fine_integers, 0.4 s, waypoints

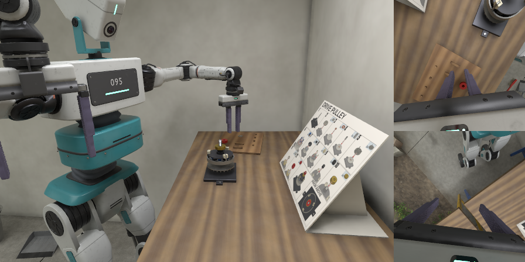R 320 -340 1101, 0 0 -100, 44 90 0, 128. L 355 482 924, 0 0 -100, -65 -76 0, 32. Camera 765 -570 1273, -48 83 -30, 87 49 -5
32003,-33954,110067,-7082,-30571,-37,12800,35493,48171,92409,29464,-10788,48,3156

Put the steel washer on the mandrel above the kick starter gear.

32005,-33976,110063,-7080,-30573,-20,12800,33134,62172,88063,29514,-10805,45,3156
